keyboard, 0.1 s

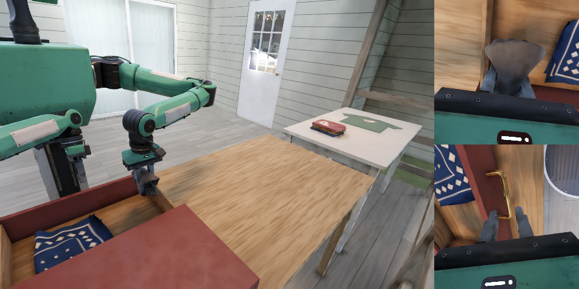R -447 474 629, 22 94 -26, -61 34 72, 30. L -210 438 584, -1 100 1, -76 0 -65, 29. Base. Camera 1391, 3 44 90, 100 -7 0

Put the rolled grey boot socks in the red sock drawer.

L> a6 f21 s5 x1
